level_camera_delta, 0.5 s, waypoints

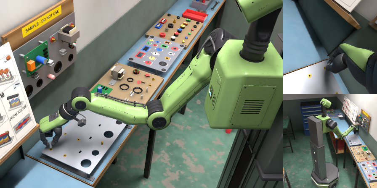R -259 958 854, -7 100 -1, -97 -7 -23, 0, tips 15 38 124, 16 58 126, 6 44 66, -10 41 59. Base. Camera 1011, 5 63 77, 100 -8 0

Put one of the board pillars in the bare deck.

R499505501500501501501t500507498i501491497m500500500r500500500 B500500500
